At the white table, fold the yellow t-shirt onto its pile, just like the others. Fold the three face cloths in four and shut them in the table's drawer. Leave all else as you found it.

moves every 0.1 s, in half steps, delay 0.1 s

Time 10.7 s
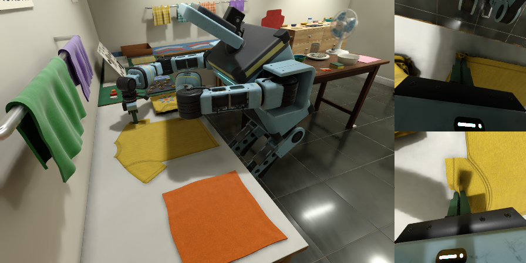C535 R409643483500600501534501406003e446587551 L486643491500600502534502406003e489582412

R505466489504500501500 L502484499511500505500
R505466487504500501500 L501484496511500505500
R506468485 L501484494511500505500
R507470481502500500500 L501484494512500503500
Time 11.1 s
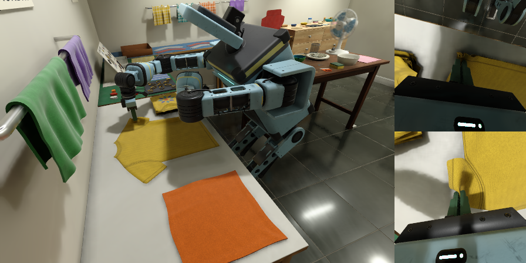C535 R410636481499600503534503406003e446584548 L486640490497600509534510406003e490582408

R507472479504500501500 L503486495512500503500
R508472475504500501500 L504486493512500503500
R511476472504500501500 L504486493511500505500
R511476470 L502488492511500505500
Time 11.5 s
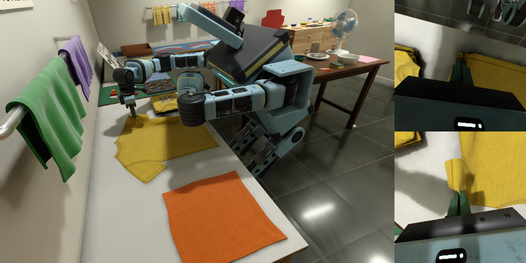C535 R411630477499600505534505406003e446581544 L487637489495598518534518408003e492582402

R511478470504500501500 L504490491511500505500
R512482468e502482466 L504490491512500503500
R513484464504498501500 L504490491512500503500
R513486462 L503492488511500505500
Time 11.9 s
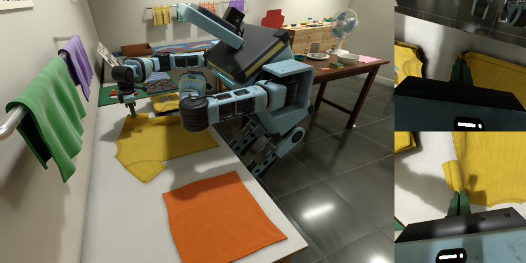C535 R414625470498600507534507406003e446578537 L487634487492596526533527410003e494583396

R515490463502500500500 L505494489511500505500
R515492463501500502500 L505494489511500505500
R513494462503500503500 L505496489512500503500
R514496460 L505498489512500503500
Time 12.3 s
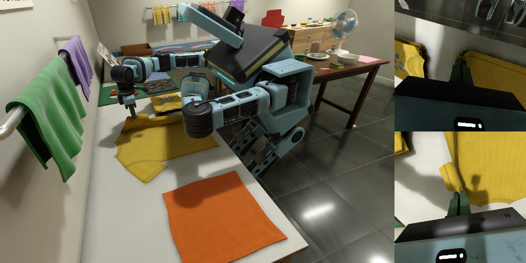C535 R417623462497600509534509406003e447576529 L488633485488593534532536412003e496585389

R513498464504500501500 L502498490509500504500
R508500477 L501498494505500503500
L500500498
hold
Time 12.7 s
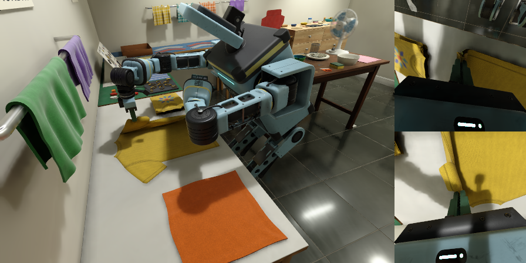C535 R419622455496599511534512407003e449576520 L489632483486591540531542415003e499587384

hold
hold
hold
hold
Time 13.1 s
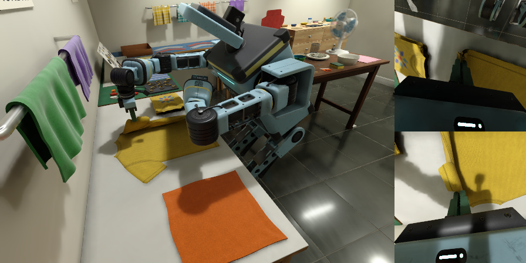C535 R419622455496599511534512407003e449576520 L489632483486591540531542415003e499587384

hold
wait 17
R504502491 L503500497504500501500
R509504480502500500500 L504500493508500502500
R510506474 L505500489507500504500e514504477
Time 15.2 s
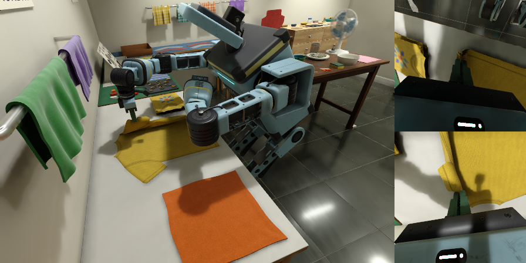C535 R419623454496599511534512407003e449576520 L489632482486590541531543415003e500588383

R510508474504500501500 L503500488507500504500e514500475
R509508473 L504502491509500504500e519510474
R509510471501500502500 L505504489512500503500
R511514472503500503500 L506504485511500505500
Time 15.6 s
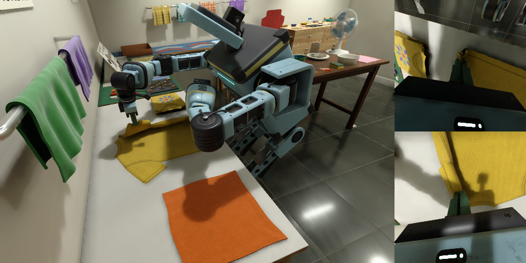C535 R421624448496599513534514407003e451576513 L490632480484587547529550418003e503589378

R511518472 L506506485511500505500
R511518472504500501500 L506506485511500505500
R510520474504500501500 L506508485513498505500
R510522476503500503500 L506508485513498505500
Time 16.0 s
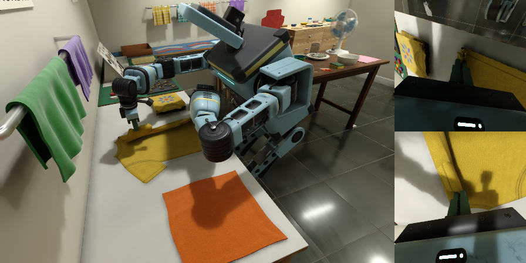C535 R424628442495599516533517407003e454577506 L491634477481582554528557423003e509593371

R508524477 L505510487511500505500
R507526479502500500500 L505510487512500503500
R506528483502500500500 L505512487512500503500
R506526485 L505514489509500504500
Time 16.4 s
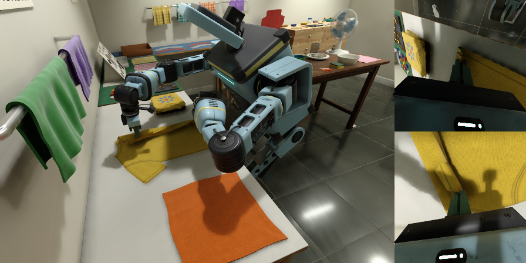C535 R426634437494598518533519408003e458581498 L493636473478576562526565429003e519599363

R505524487501500502500 L504514491509500504500
R505524489 L504512491509500504500
R502522490502500500500 L504510491508500502500
R501514494 L501506494
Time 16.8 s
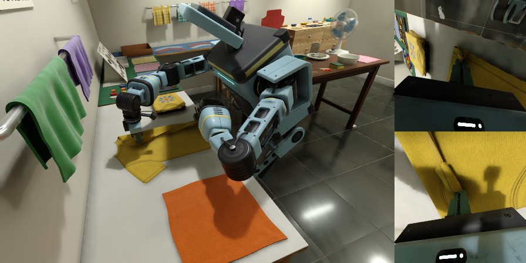C535 R426639434493598518533520408003e460583496 L494639471476571566524570433003e524602360

hold
hold
hold
hold
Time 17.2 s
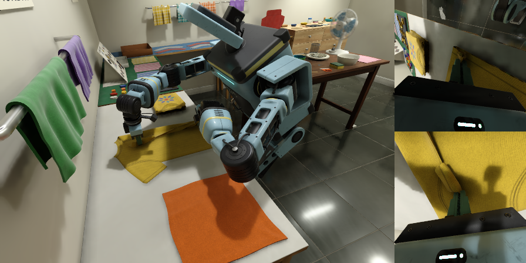C535 R427640434493598519533520408003e461584494 L494639471476571566524570433003e525603359

hold
R501496494499498498521 L503496497500500500517
R502494490497498497500e503490497 L503490495498500500500
R502494490496500499500
R501498496498500500506 L501496496498502500503
R502500492495500497500 L505498489496502499500
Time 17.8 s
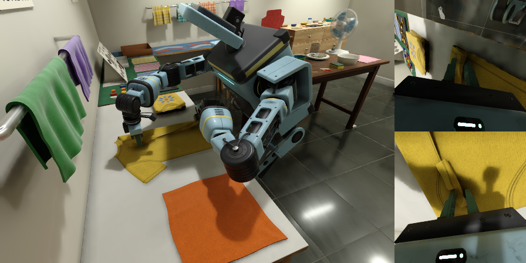C535 R427639432494598517534518408024e461582494 L494638470476572566525570433020e525602359

R503500486491500496500 L508498477494500499503e512480486
R506500483488500497500 L511496472492500498500e514476485
R507498481486500497504 L511494472492500498503e514476483
R507498481487500495500 L511494472491500496500
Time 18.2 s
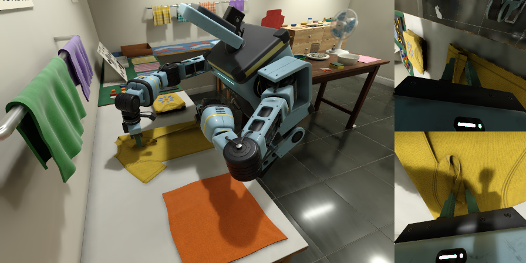C535 R428639430496599511534512407026e461582494 L495637466477574563525567430026e527598357

R509498480485500494500 L509492469487500495500
R512496476483500494500 L509488469485500494500
R512492474483500494504 L508488469485500494504
R515488471483500494500 L508486467485500494500
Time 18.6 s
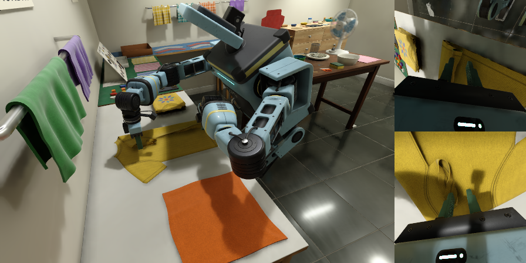C535 R430638425500600500534500406030e460583496 L498635459480580556527560424029e529593354

R515486471481500493500 L508484467483500494500
R511484480485500494500 L508482469483500494500
R509480490489500495504 L505480470483500494503
R511474498497500497500 L505478472483500494500
